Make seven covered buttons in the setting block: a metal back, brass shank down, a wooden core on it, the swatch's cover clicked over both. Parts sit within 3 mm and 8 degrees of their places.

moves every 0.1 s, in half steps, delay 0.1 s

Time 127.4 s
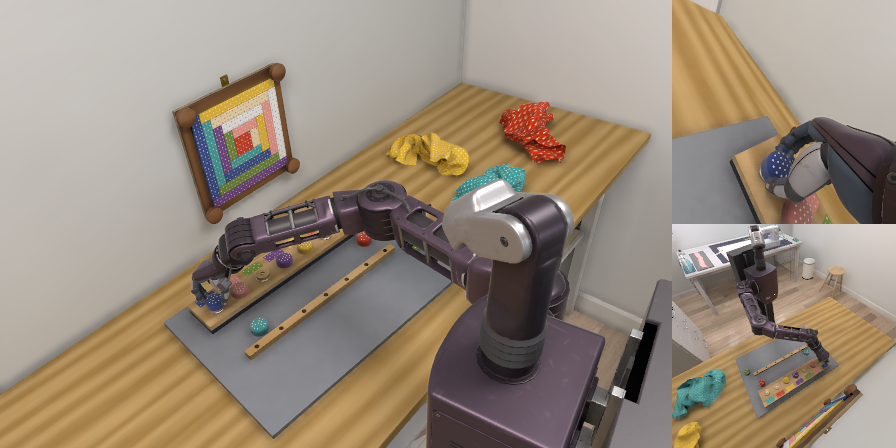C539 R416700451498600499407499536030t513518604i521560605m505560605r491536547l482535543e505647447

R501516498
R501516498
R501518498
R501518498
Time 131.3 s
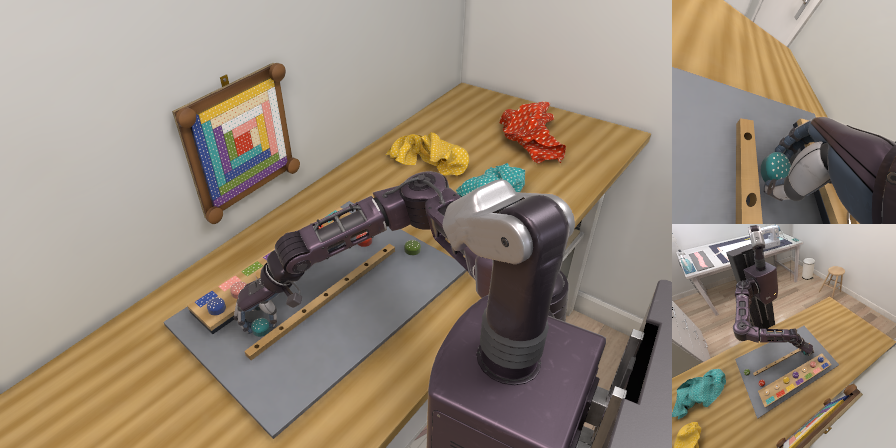C539 R439709440499600501400499495033t512515605i521560606m506561606r492534555l482533550e526651458

R503454502500502500500t502524493i498489497m499490496r500500498e509470505
R521446531t502523493i498486496m500488496r500500498l501501498
R540452563500504500500r500500498
R553462584500506500500r500500498l500500498
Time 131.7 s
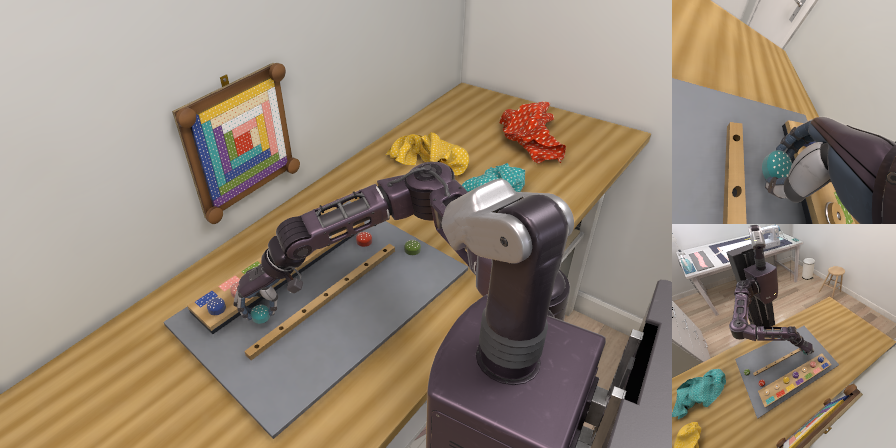C539 R441700444499600501400499496031t513518604i520561605m505561605r492534552l483533547e528647459

R558472592500506500500m500489497r500500498l500500498
R558478596500506500500
R558484596500506500500t502524493i499487497r500500498l500500498
R559488594500506500500e550496506
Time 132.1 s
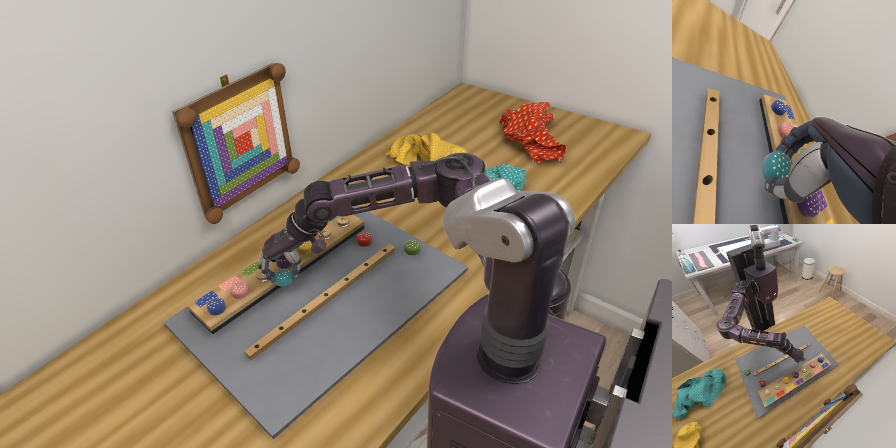C539 R453695463499600500400499501031t513517604i520561605m506561605r492534550l482533545e541645462

R558492594500506500500r500501498l500501498e545498503
R558494594501506498500e536498502
R558496594501506498500
R557496596503506499500
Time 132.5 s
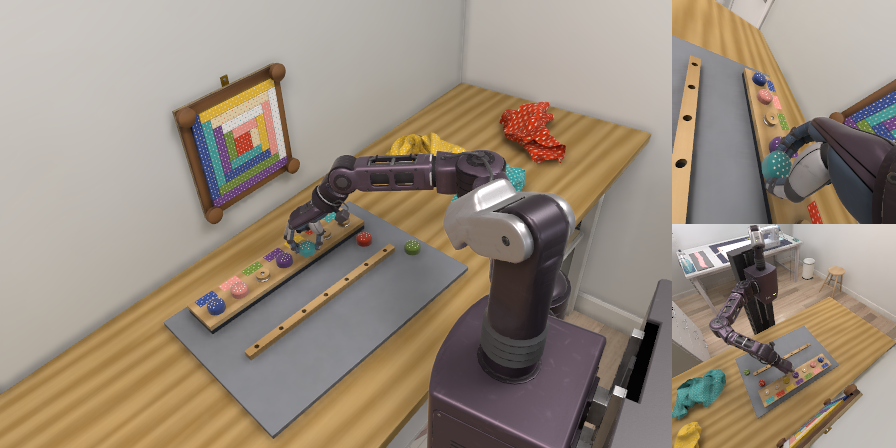C539 R465694483499600500400499505031t513518604i520561605m506561605r492535548l482534543e551644463

R557498596502506501500r499501499l500501499
R559502597500506500500
R558504592500506500500
R548506577503506499500
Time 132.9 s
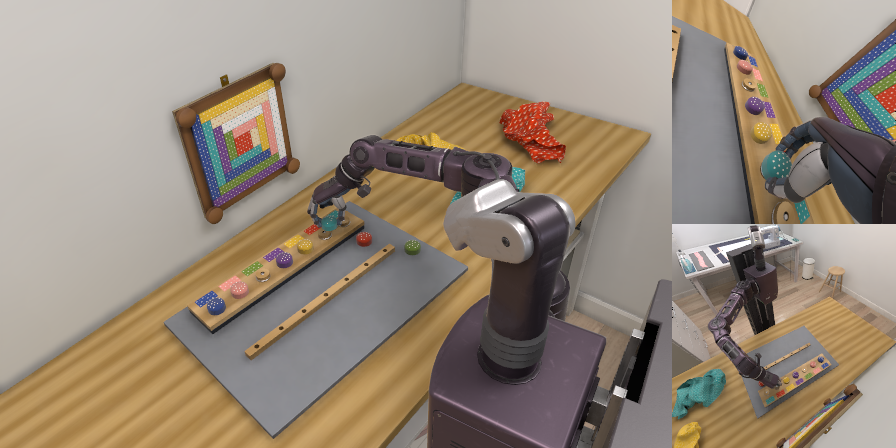C539 R477694504499600500400499509031t513518604i520561605m506561605r491536547l482535542e553646463

R536506558503506499500
R518504529
R507500508
hold
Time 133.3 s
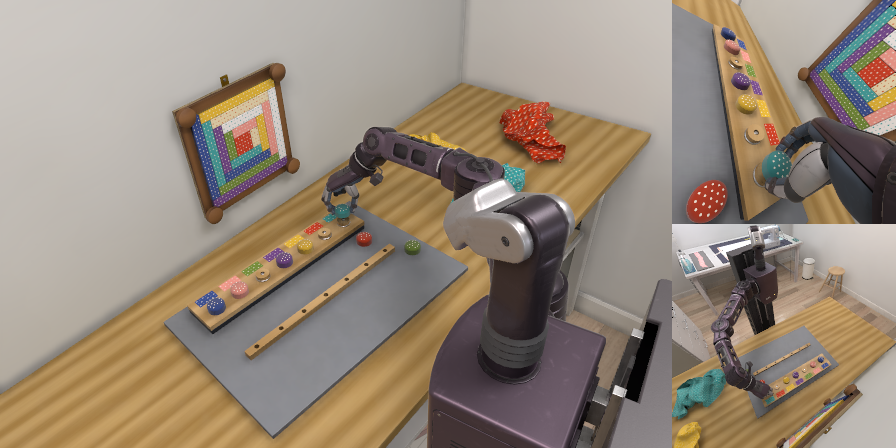C539 R483695514499600500401499512031t513518604i520561605m506561605r491536547l482535542e550648463

hold
hold
R499514497
R499528497
R500532496
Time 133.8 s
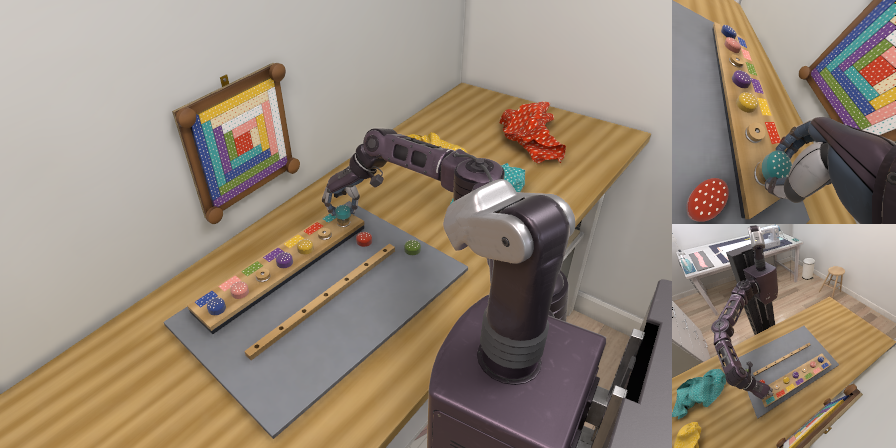C539 R484697514499600501401499512031t513518604i520561605m506561605r491536547l482535542e550649463

R500526496
R500520496
R499516497e493502500
R501516498
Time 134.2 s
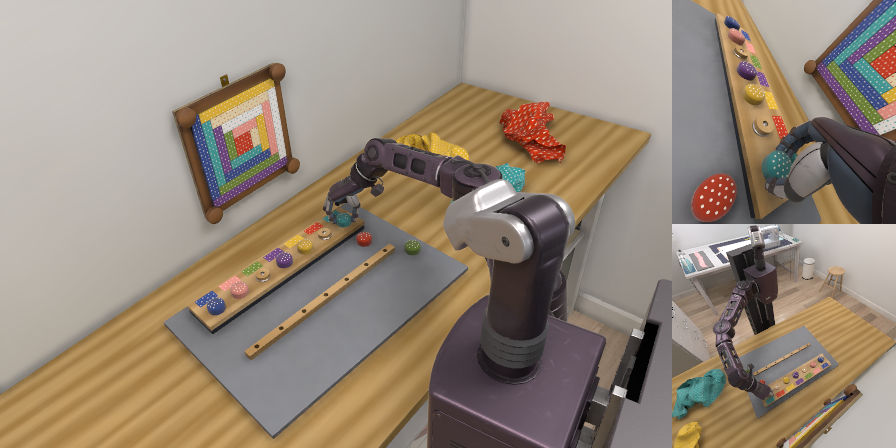C539 R483703514499600501401499512031t513518604i520561605m506561605r491536547l482535542e550651463

R501516498
R501518498
hold
hold
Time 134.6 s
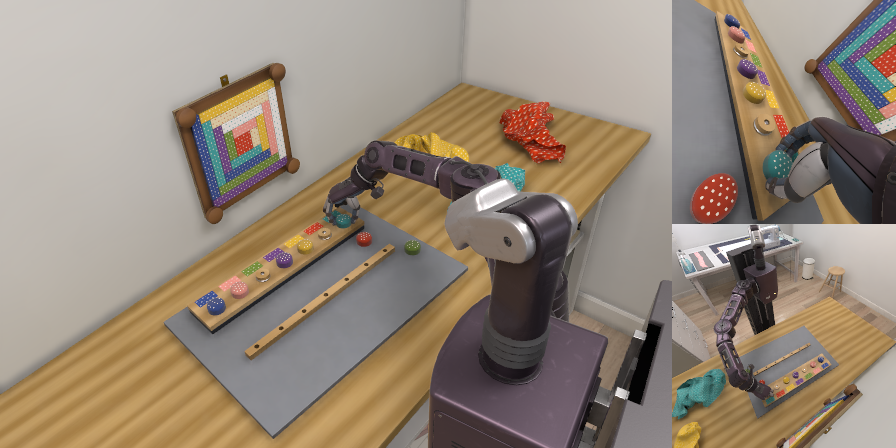C539 R483704514498600501401498512030t512518604i520560605m506561605r491536547l482535542e549651462

R501508498t501512498i499493499m500494499
R501500498t500500501i500499500m500499500
R501498498t500498500i500502500m500502500
R501494498t500496500i500504500m500504500
R502478497t500493499i500509500m500509500r500500501l500499501
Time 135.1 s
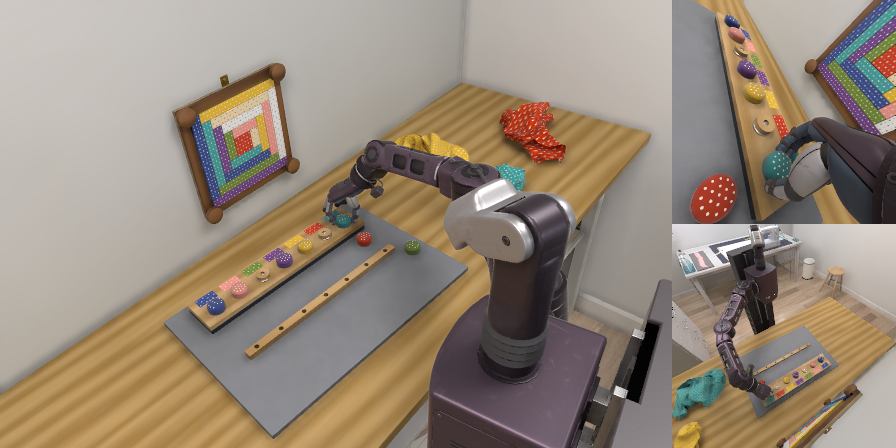C539 R483703514499600501401499512034t512515605i521561605m506562605r491536547l482535542e549651462

R503462495500496500500r500499504l500498504
R515466483500484500500i499504500m500504500r500499503l500499503
R526482471500472500500t501499500r500499505l501498503
R536494466500464500500r500500503l501499504
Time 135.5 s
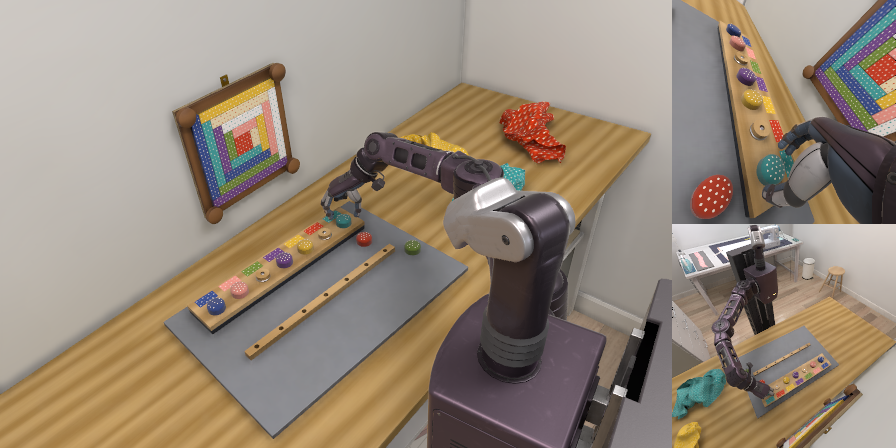C539 R484698513499600501400499507048t512509604i520570605m506570605r491535550l481534545e551649463

R537502464500462500500r500501503
R535510465500462500500r500500502
R531516467500464500500
R524522475500468500500l500500501
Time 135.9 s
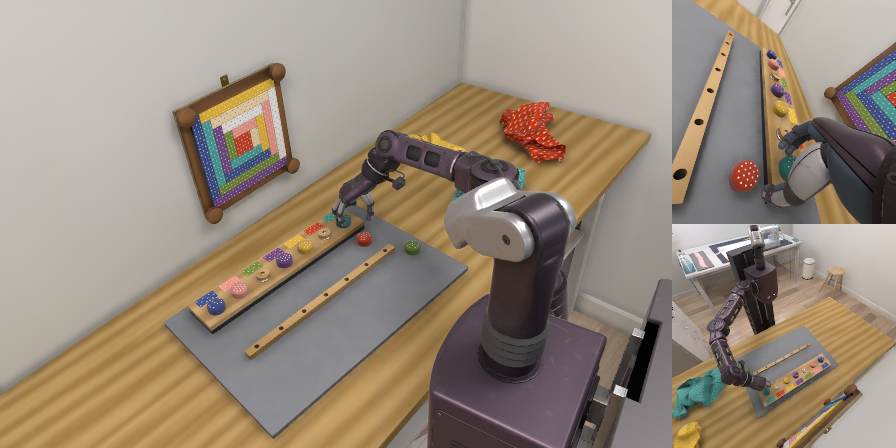C539 R492698506499600501402499481048t513509604i520569605m506569605r491535554l482533549e557650463

R517520482500472500500r500499501
R508514491498482499500
hold
hold
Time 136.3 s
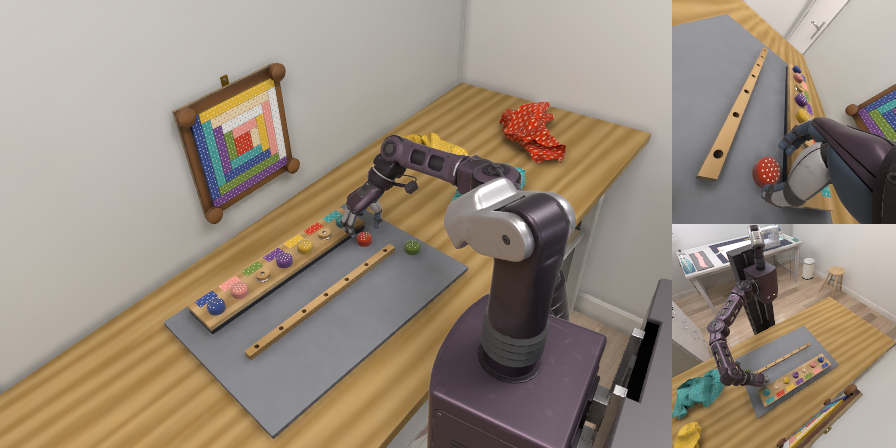C539 R496702503499600500407499463048t513509604i520569605m506569605r491534555l482532550e557652462

hold
R499514497
R499528497
R501530498
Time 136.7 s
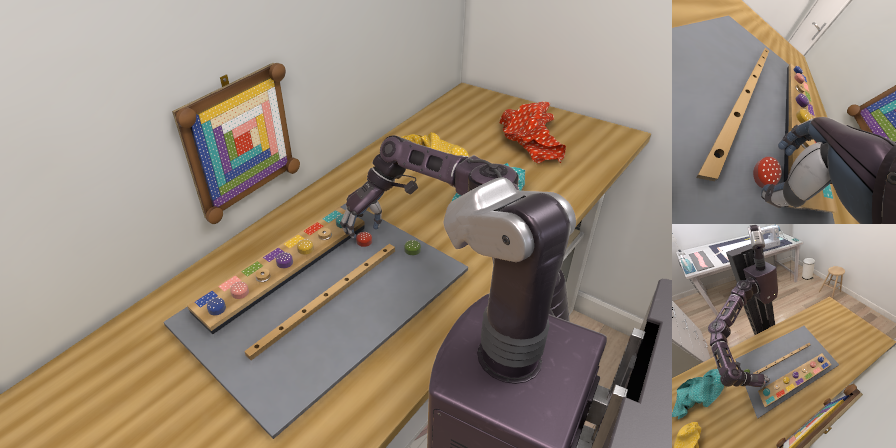C539 R495704503499600500407499462048t513509604i520569605m506569605r491534555l482532550e556652462

R501522498
R500512496
hold
hold
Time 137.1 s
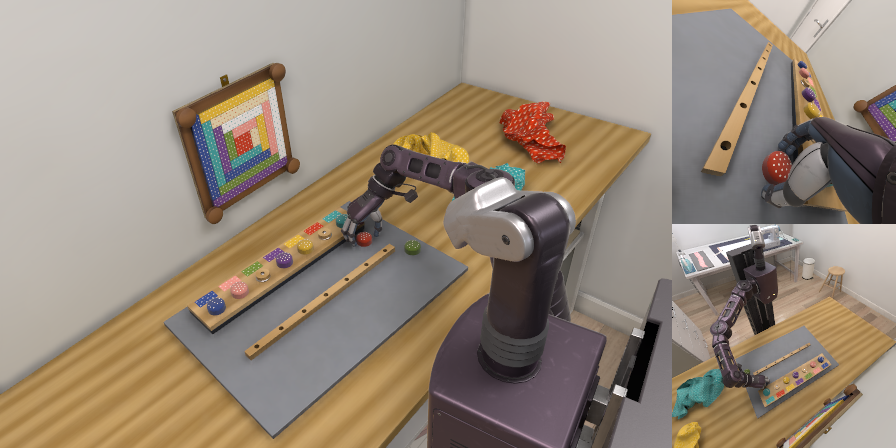C539 R495709503499600500407499462048t513509604i520569605m506569605r491534555l482532550e556654462

R501498498
hold
hold
R498498499502502501500t500513500i500488500m500488500
hold
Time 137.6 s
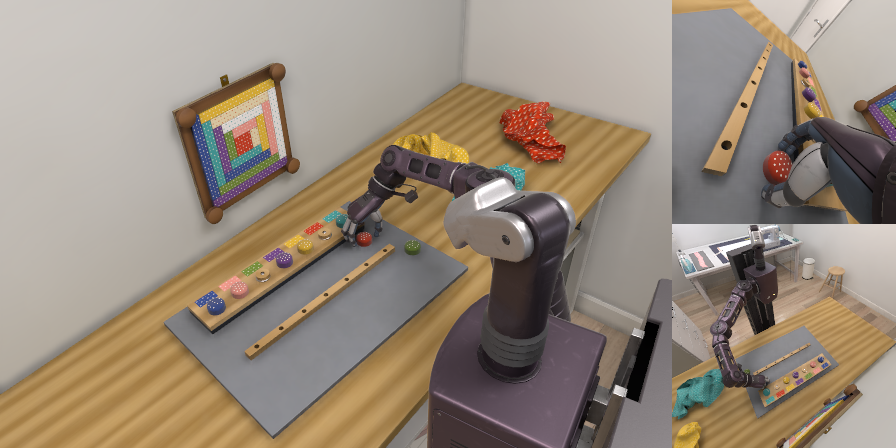C539 R496709503499600500407499463048t513509604i520569605m506569605r491534555l482532550e556654462

R501498498500504500500t500512500i500488500m500488500
Rt500499500i500499500m500499500
R501498498500504500500t501509498i499496499m499496498r500500499l500500499
R499494497t502520495i499492497m499492496r500500497l501500498
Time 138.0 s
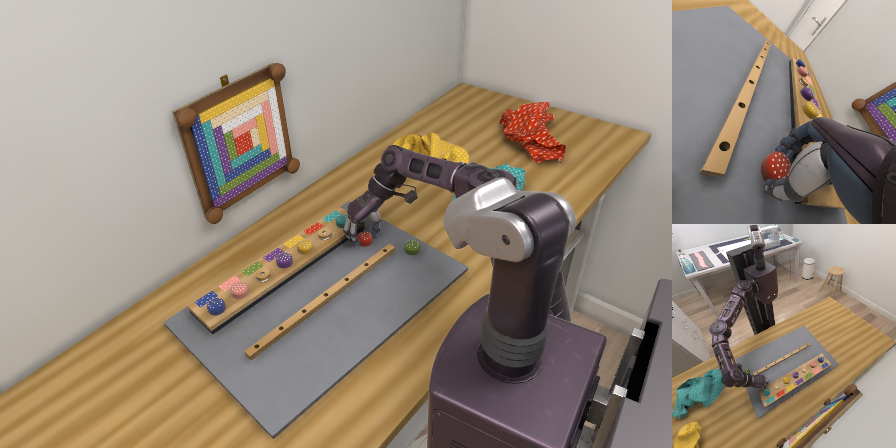C539 R495709503499600500407499465033t513515605i520560606m506561606r491534555l482532550e556654462

R499476497t502525493i499489497m499489496e506482501
R497452498500502500500l501501498
R473436498500512500500t501524493i499488497m500488496r500500498l501500498
R445434498500520500500r500500498l501500498
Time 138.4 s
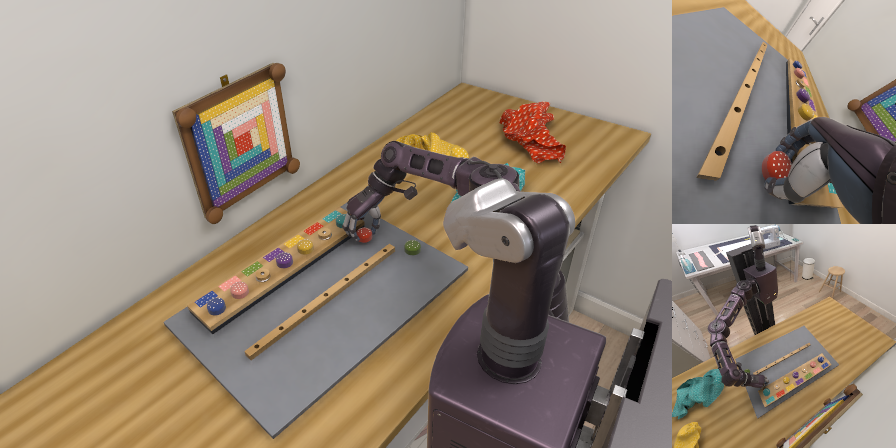C539 R495704503499600500406499466030t513517604i520560605m505560605r491534553l482533548e558651462

R420450498500526500500r500500498l500500498
R409470498500526500500
R417490500500524500500r500500498l500500498
R436502499502520501500
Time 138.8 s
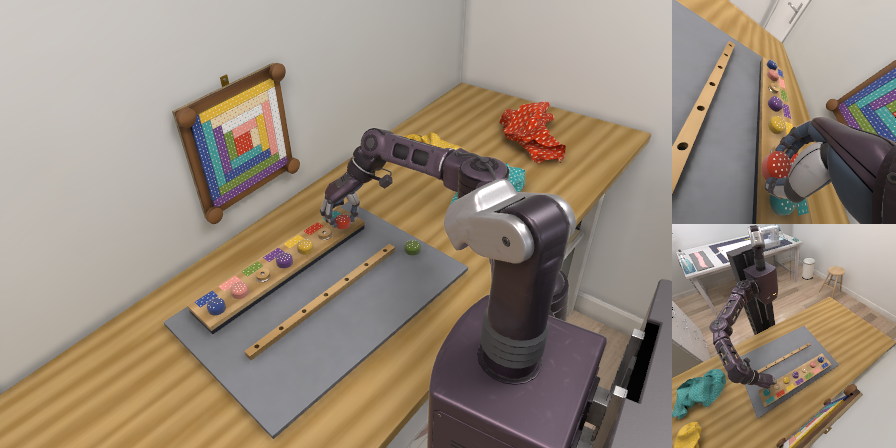C539 R481694503499600500402499482030t513517604i520560605m505560605r492534550l482533545e550648463

R466506499502514501500
Rt502524493r500501498l500501499
hold
R502498497
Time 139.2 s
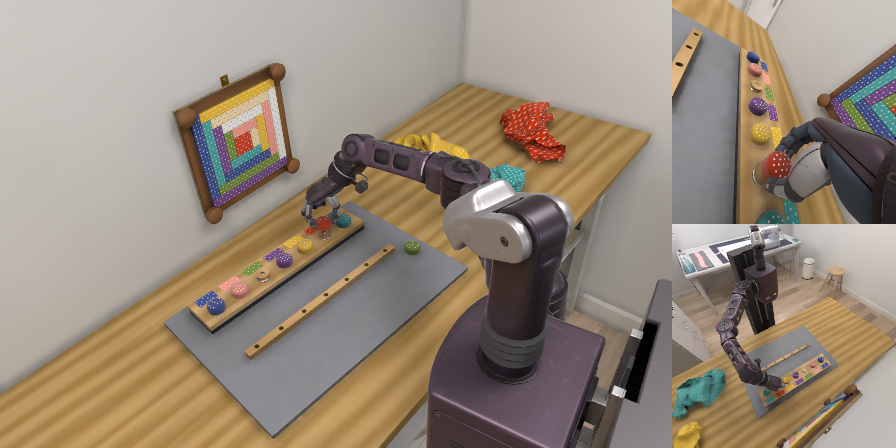C539 R472695503499600500400499492030t513517604i520560605m505560605r492534549l482533544e544648462

hold
R499506497
R499522497
R499530497
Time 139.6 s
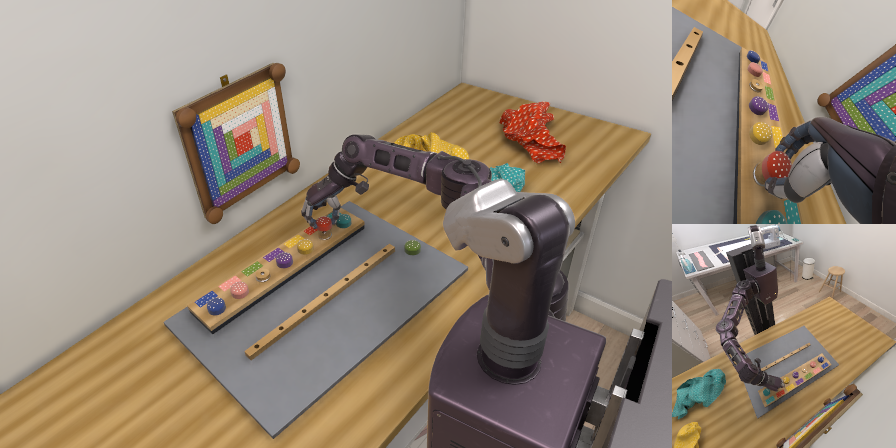C539 R472696503499600501400499492030t513517604i520560605m505560605r492534548l482534543e544648462

R502530497
R502522497
R502518497
R499516497
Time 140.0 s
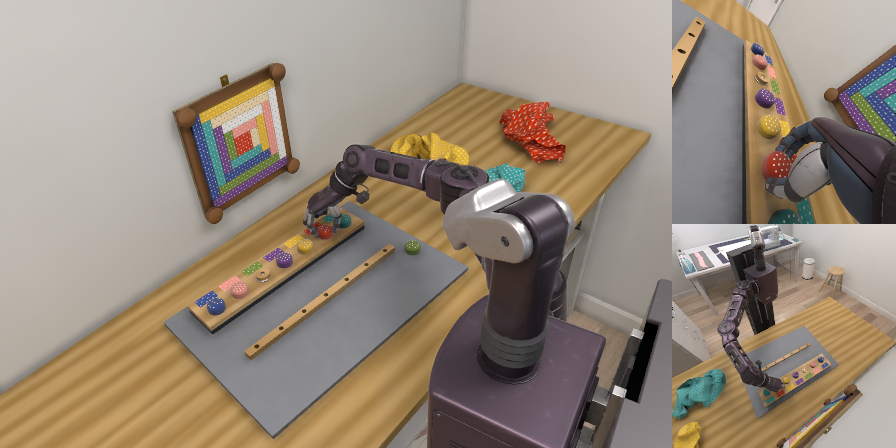C539 R472702503499600500400499492030t513517604i520560605m505560605r492534548l482534543e544651462

R499516497
R501516498
R501516498
hold
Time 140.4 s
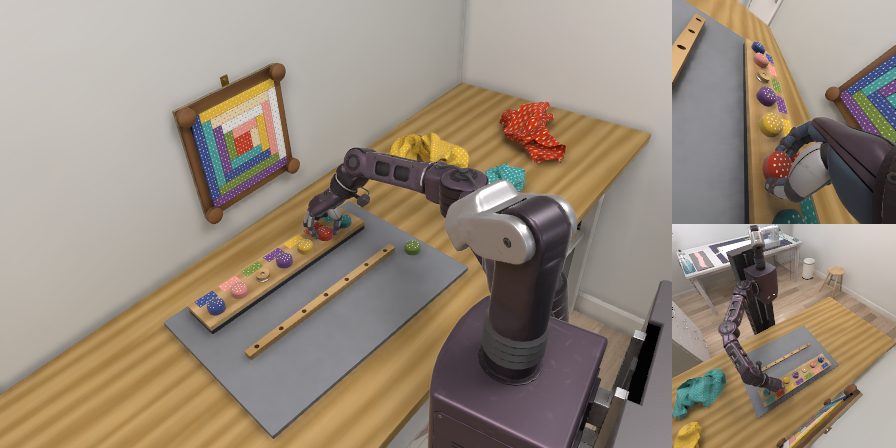C539 R472703503498600501400498492030t512517604i520559605m505560605r492534548l482534543e543653462

hold
R501506498t502518495i498491498m500491497r500501500l500501500
R501500498t501506499i499497499m500497499
R501498498t500499500i500501500m500501500r500499500l500499500
R501492498t500497500i501503500m500503500r500499500l500499500
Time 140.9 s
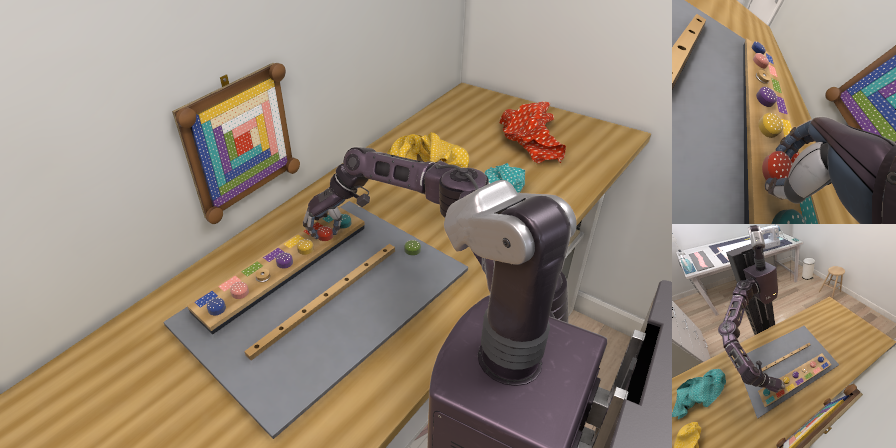C539 R472703503498600501400498492031t512517604i520560605m505561605r492535548l482534543e543652462

R501478498t500495500i500505500m500505500e498484503
R506462497500502500500t500493500i500509500m500509500r500500503l500500502
R541458489500512500500i500507500m500506500r500499503l501500503
R581466480500522500500t500497500i500504500r500500506l500501504
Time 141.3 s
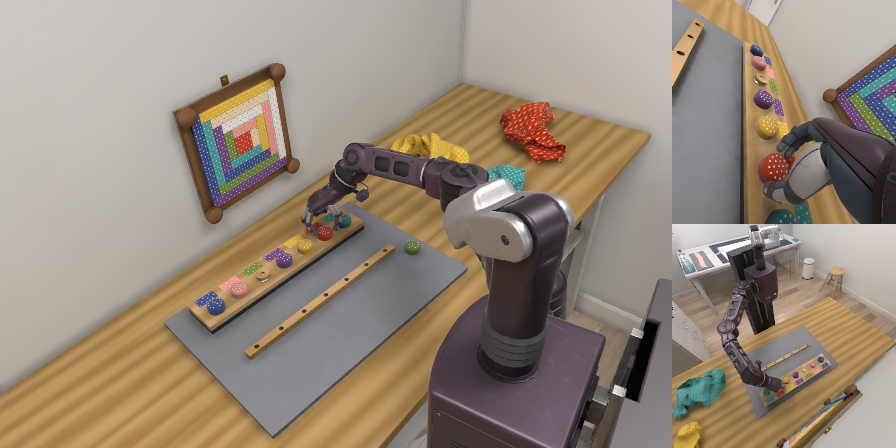C539 R472699503499600500400499492042t512512604i520565605m505566605r492534548l481533544e544650462

R608478473500528500500l501499504
R616490472500528500500t500501500
R614498471500528500500r500500502l501499502
R612506470498528499500
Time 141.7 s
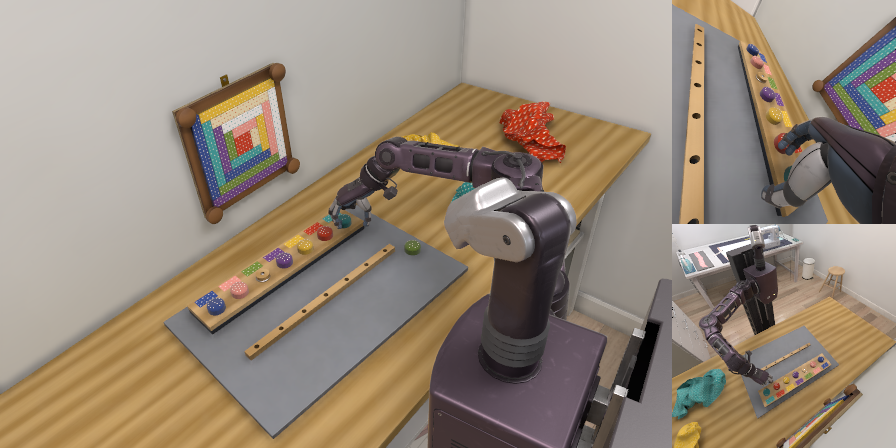C539 R492695499499600501401499510048t512509604i520569605m505569605r492534554l482533549e570646461

R609516471498530499500l500500501
R606526474500530500500
R584530479500526500500
R559532486498520499500e545498471
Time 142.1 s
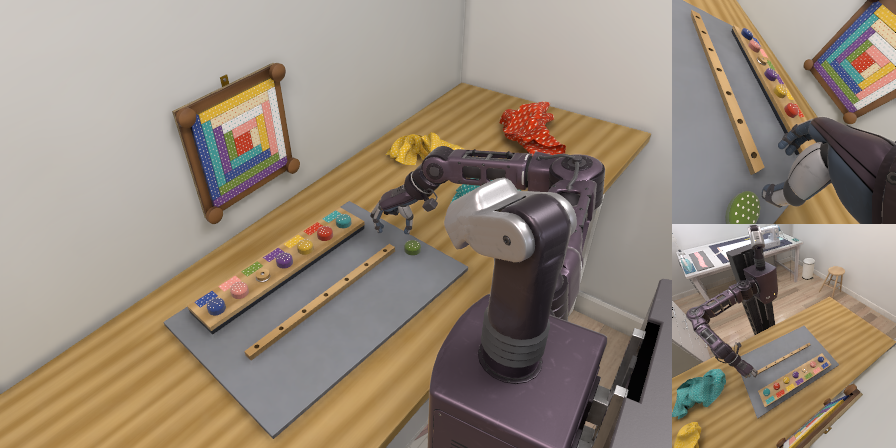C539 R515698494499600502405499531047t512510604i520569605m505569605r492534555l482533550e592644452

R527522493498512499500e522502485
R509510496e509502496
Re500498500
hold
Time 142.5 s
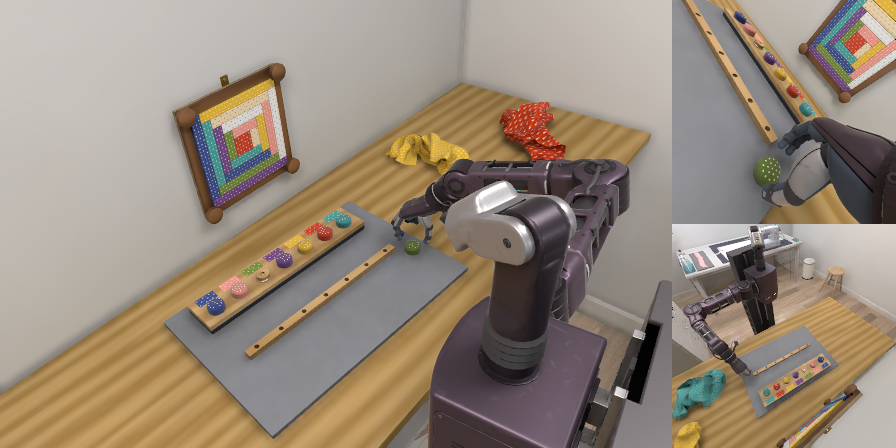C539 R523702492499600501409499541047t512510604i520569605m505569605r492534555l482533550e599643447

hold
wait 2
R497500501
hold
hold
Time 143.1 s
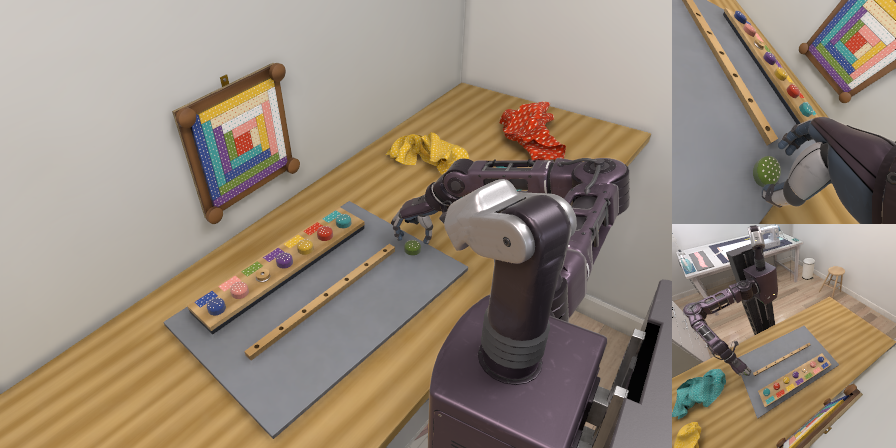C539 R523702492499600501408499540047t512510604i520569605m505569605r492534555l482533550e598643448

hold
R498516496
R498530496
R499532497
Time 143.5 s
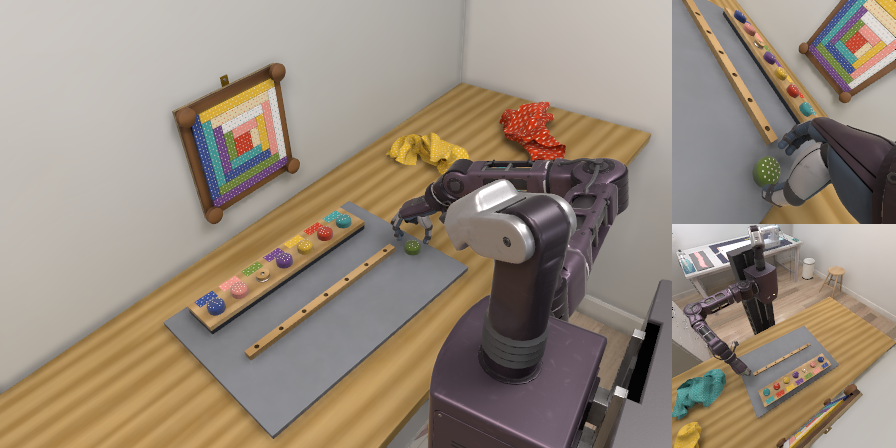C539 R523704492499600501408499540047t512510604i520569605m505569605r492534555l482533550e598643448

R498524499
R498512499
hold
R499500497
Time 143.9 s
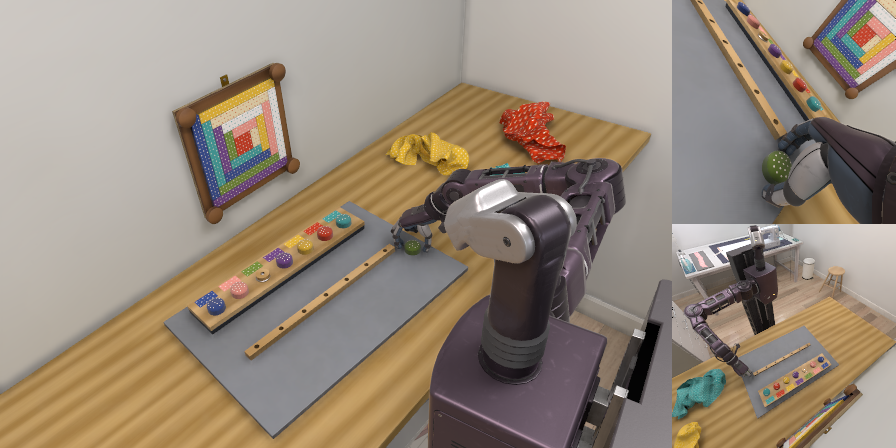C539 R523709492500600501408499540047t512510604i520569605m505569605r492534555l482533550e597644449

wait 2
R498498499500502500500t500512500i500488500m500488500
hold
R499498497500504500500t500512500i500488500m500488500
Rt500502500i499499500m500499500
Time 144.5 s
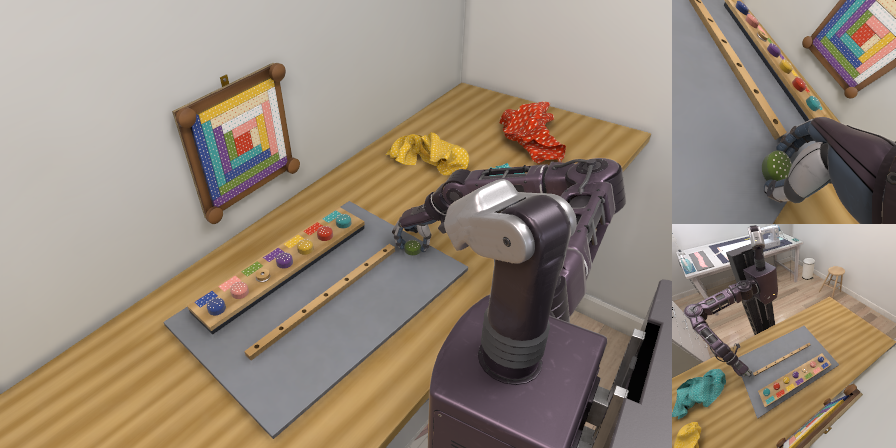C539 R523709492499600501409499541033t512516605i520561605m505562605r492534555l482533550e597644449

R499500497500504500500t501512497i499496499m500496498r500500499l500501499
R498496499t502522494i498492498m500492497r500500497l501500498
R498476499t502524493i499490497m500490496
R491456495t502524493i498487497m499487496l501500498
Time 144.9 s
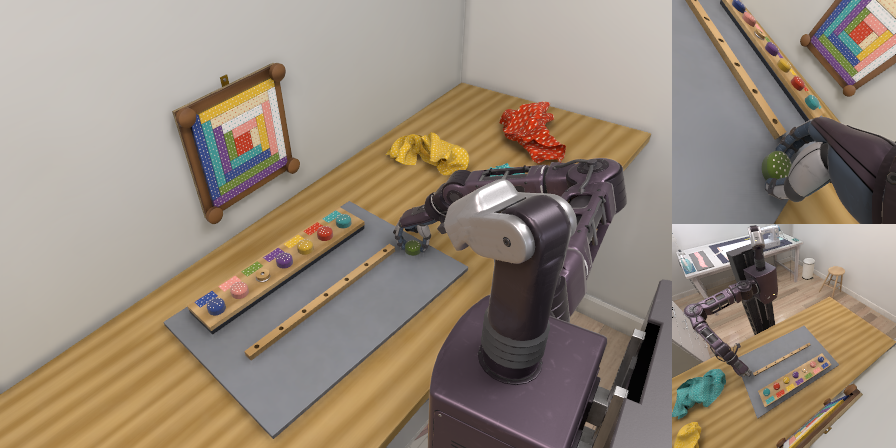C539 R523709492499600501410499543031t512517604i520561606m505562605r492534554l482533549e597644448

R461448487i498486496r500500498l500500498
R426450480r500500498l500500498
R398462476r500500498l500500498
R391472473
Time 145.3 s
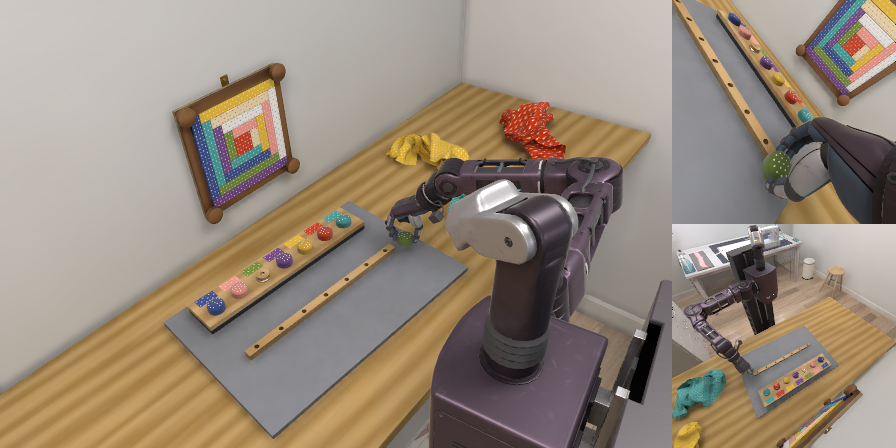C539 R516699490499600501410499543030t512518604i520560605m504561605r492534551l482533546e595644450

R387480471500498500500i499488497m501488496r500500498l500500498
R390484471e415504538
R390490471502498501500e409500533
R389490472r500501499l500501499e406500526
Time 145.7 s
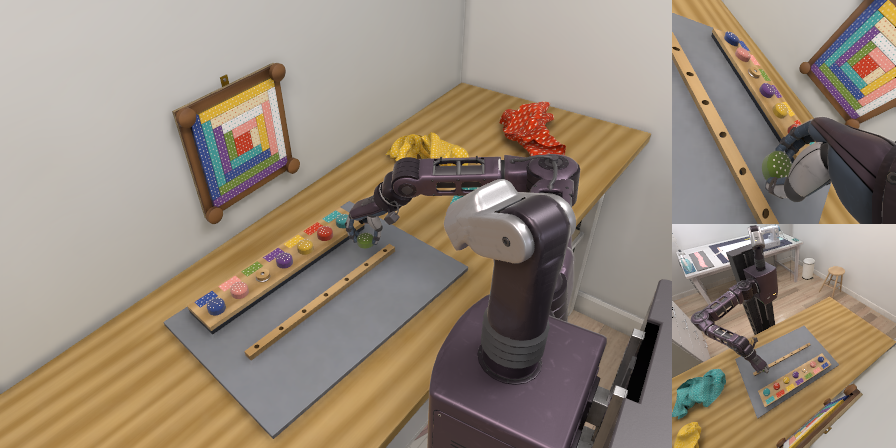C539 R493695485500600500410500543030t512518604i521560605m505561605r492533549l482533544e579646458

R388494470e397502521
R390494471500498500500
R390498471
R390500471r499501499l500501499
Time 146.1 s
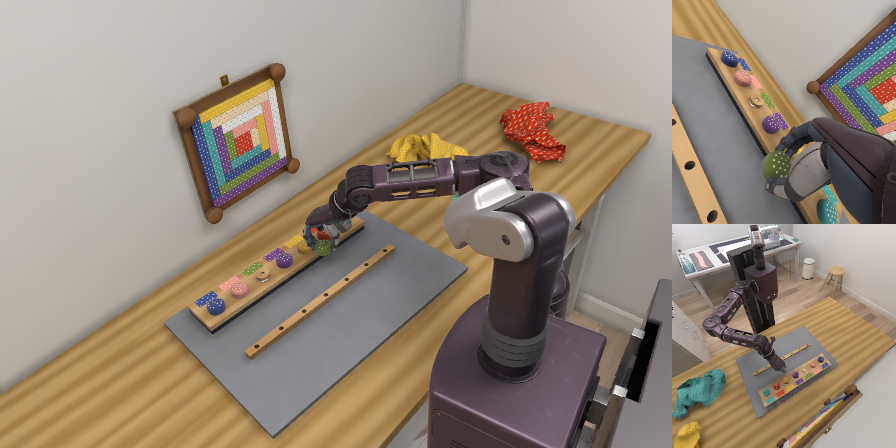C539 R470693479500600501409499542030t512518604i521560605m505561605r492534548l482534543e558646463

R388502470
R393502470502498501500
R410506475
R434506482
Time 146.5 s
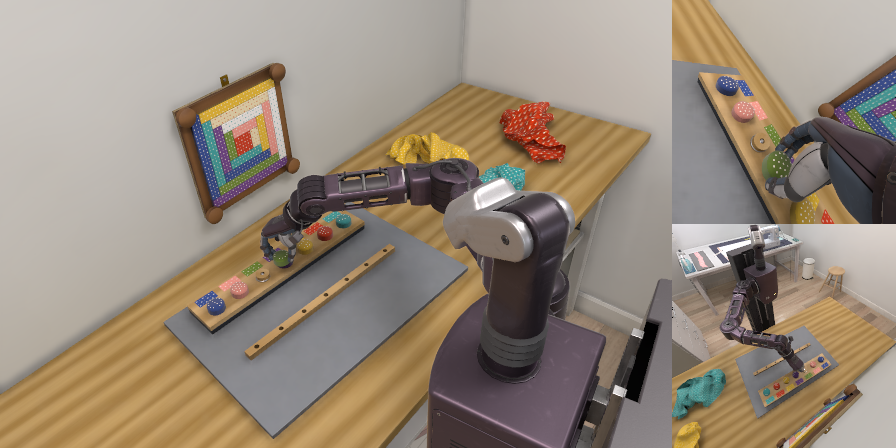C539 R447694474500600501409500541030t512518604i521560605m505561605r491535547l482535543e536647461

R465504489
hold
hold
hold
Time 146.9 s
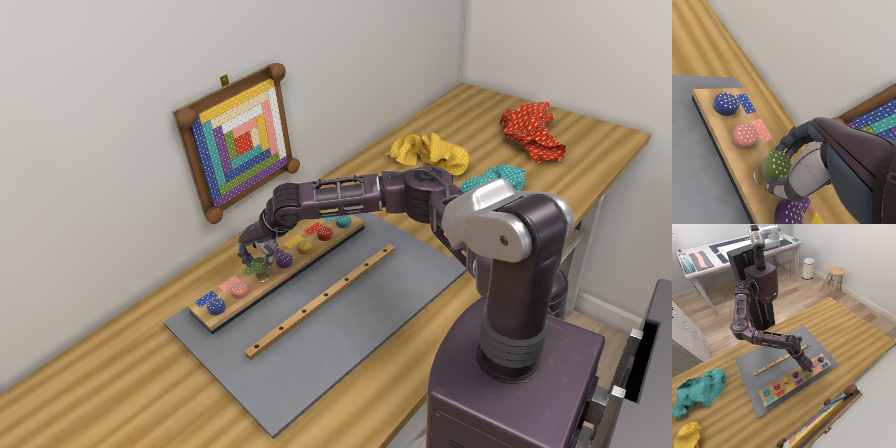C539 R438695471500600501409499540030t512518604i521560605m505561605r491535547l482535543e527648459

hold
hold
hold
R504498498
hold
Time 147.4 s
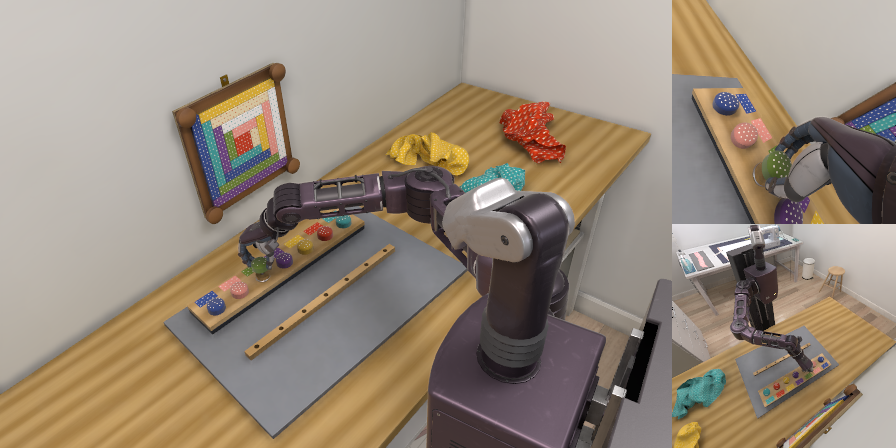C539 R438695471500600501409499540030t512518604i521560605m505561605r491535547l482535543e527648459

hold
R499498497
hold
R499506497
R499520497
R499530497e494508499
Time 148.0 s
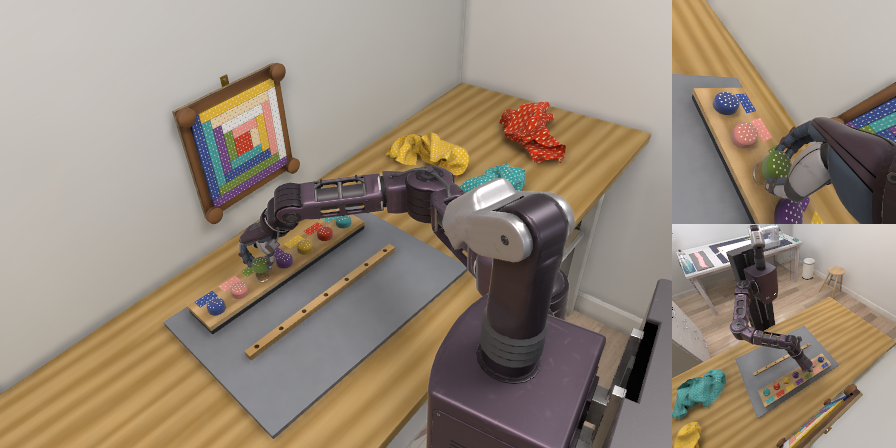C539 R438696472500600501409499540030t512518604i521560605m505561605r491535547l482535543e527648459

R499530497
R499522497
R502518497
R501516498
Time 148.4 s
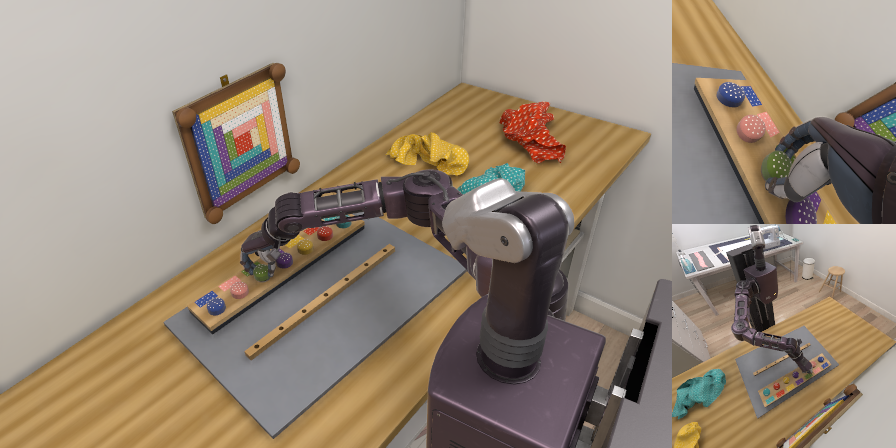C539 R438702471500600501409499540030t512518604i521560605m505561605r491535547l482535543e527650458

R501518498
R501518498
hold
hold
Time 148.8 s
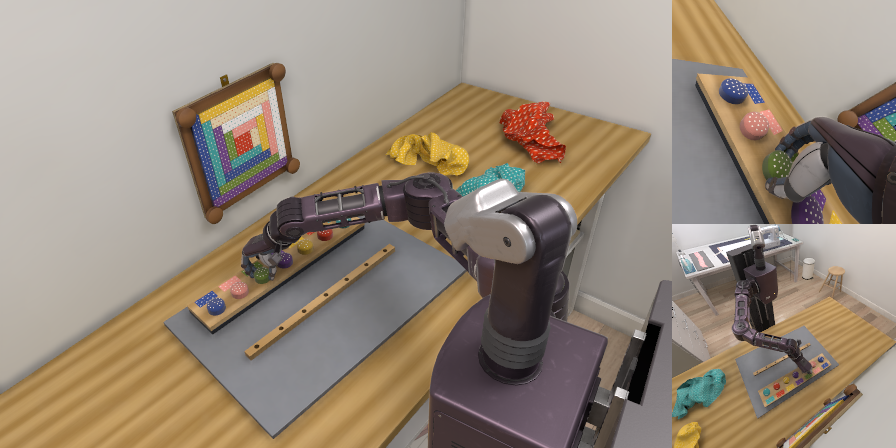C539 R438703471499600502409498540030t512518604i521560605m505561605r491535547l482535543e526652458

R501506498t502513497i499494499m500494498
R501500498t501500500i500500501m500500501
R500498500t500498500i500502500m500502500
R501492498t500496500i500504500m500504500
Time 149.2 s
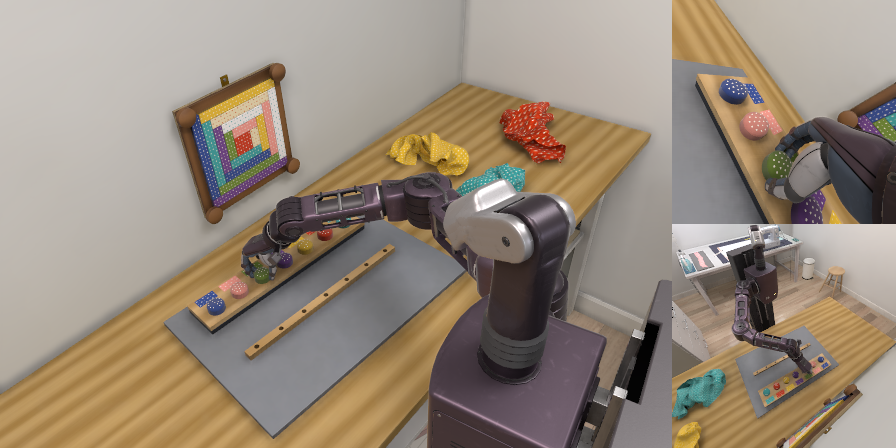C539 R438703471499600501409499540033t513516604i521561606m505562606r491535547l482535543e527651458

R501478498t500491500i500510500m500510500r500500501l500500501
R501458498t500489500i499513500m500512500l500498504
R508436502t500492500i499509500m500508500r500499505l500499503
R518418508t500497500r500499504l501498503
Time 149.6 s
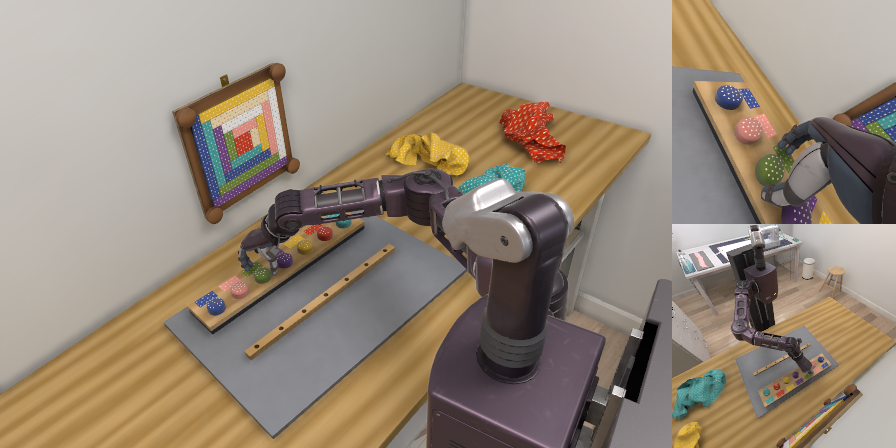C539 R438698472500600501409499541053t512507605i521572606m505572605r491535548l482534545e527650458

R531412518l501500504
R541418524498500499500r500500502
R553428533e550466510
R563442539r500500502e551472511
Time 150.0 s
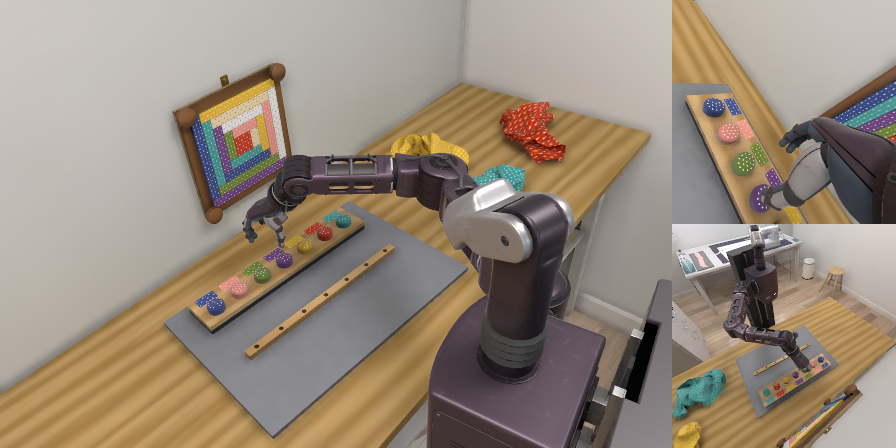C539 R445681476500600501409499541056t512505605i520573606m505573605r491534553l482533549e532643460

R573460545l500500501e558484511
R575476546r500500502e565496508
R564494542e553500505
R547504530
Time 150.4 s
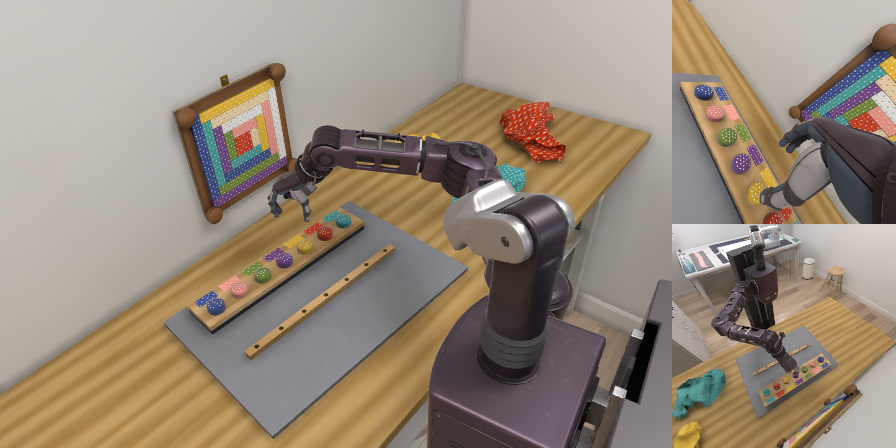C539 R460674486500600500409499541056t512505605i520573606m505573605r492534555l482533550e545639462

R524506514
R510502503
hold
hold
